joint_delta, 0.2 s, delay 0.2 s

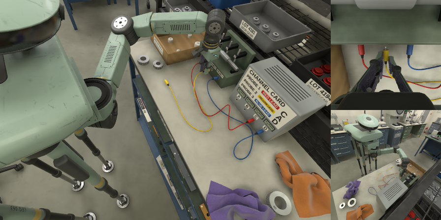R joints -54 104 75 96 78 98 142, 754 30 54, 11 -1 -99, -13 -99 0, 13. Torso joints 552. Base. Camera 223 -391 651, 33 44 -84, 85 -52 6

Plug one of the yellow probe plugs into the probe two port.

R517501508474507499510487
